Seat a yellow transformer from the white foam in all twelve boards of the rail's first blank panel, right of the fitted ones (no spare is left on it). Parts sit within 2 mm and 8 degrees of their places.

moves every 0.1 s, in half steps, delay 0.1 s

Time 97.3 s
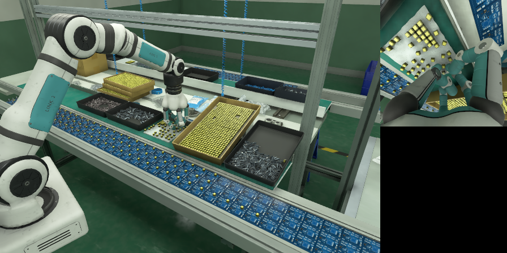C529 R486634496500600500582500443029t500528600i526491609m507510646r484521608l488496646e430529421

R499470498
R499468498
R499472498
R499484498
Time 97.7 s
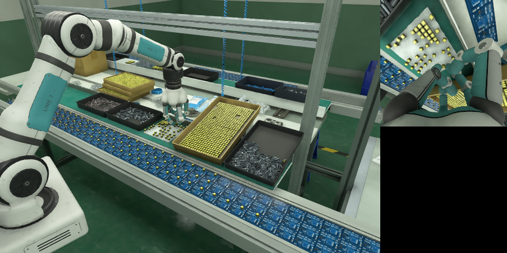C529 R486628496500600500582500443029t500528600i526491609m507510646r484521608l488496646e429528420

hold
hold
hold
hold
R499490496500486500500
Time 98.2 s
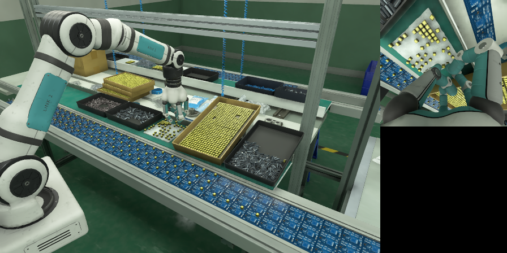C529 R485627496500600500582500443029t500528600i526491609m507510646r484521608l488496646e429527419

R498484492500472500500
R494484479500466500500
R490488461500464500500
R488490445502464499500
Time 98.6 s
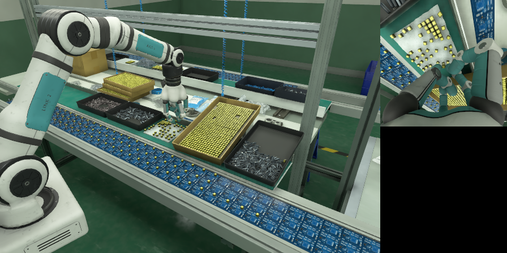C529 R485625494500600499590500457029t500528600i526491609m507510646r484521608l488496646e428526418

R485492434500464500500
R483496428500466500500
R485498427500466500500
R488498424500464500500
